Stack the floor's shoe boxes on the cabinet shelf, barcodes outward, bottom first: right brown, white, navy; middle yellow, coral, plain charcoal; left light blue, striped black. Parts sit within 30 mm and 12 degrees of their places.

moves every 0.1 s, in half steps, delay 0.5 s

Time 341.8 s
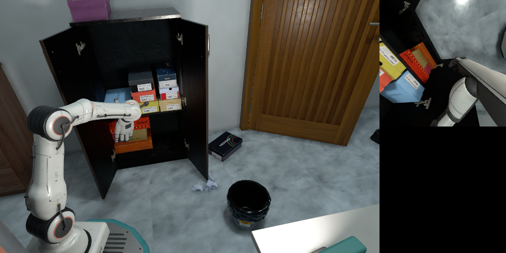C534 R384673541436509576503600490136t521447650i530684648m506684649r482685644l456678618e382594405

B516488459
B519485449
B522482439
B524480433
B526478428
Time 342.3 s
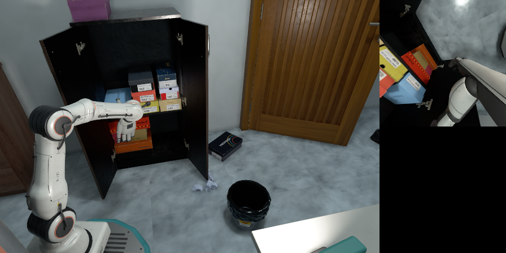C534 R389673542438509578502600490136t521447649i530684647m506685648r482686643l456680615e384594406

B527477424
B527477424
B527478426
B525480430
B523481435
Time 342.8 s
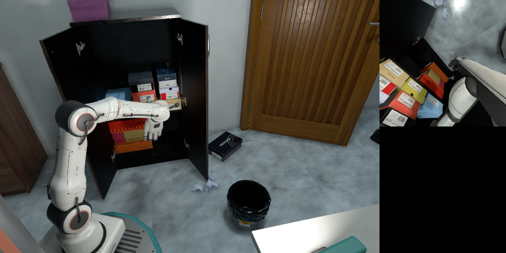C534 R436673543455509589500600490136t521447649i530684647m506685648r482686643l456680615e403594411

B520483442
B517486452
B514490463
B510493475
B505496487
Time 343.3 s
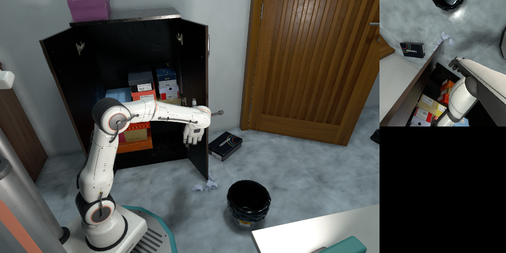C534 R499674529481509598497599490136t521447649i530684647m506685648r482686643l456680615e431594412

B504499494
B511500492
R500500500 B523500485
B535500477
B545500470
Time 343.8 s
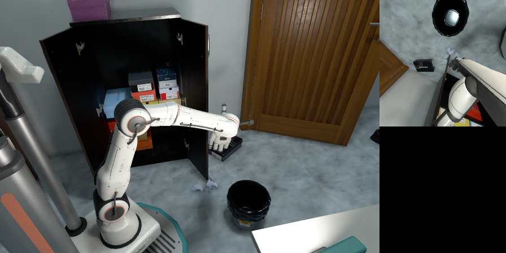C534 R534673512498509600496600491136t521447649i530684647m506685648r482686643l456680615e447594408

B553499465
B558499461
B562499457
B564498456
B564498456
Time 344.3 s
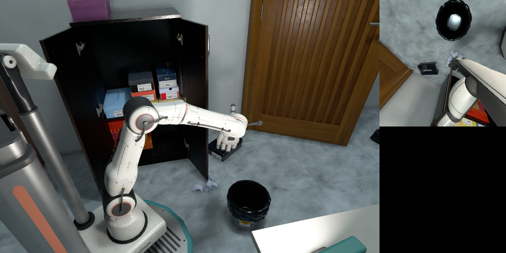C534 R547673512504509600496600491136t521447649i530684647m506685648r482686643l456680615e454594412

B561498457
B556499460
B551499465
B543499471
B533500477
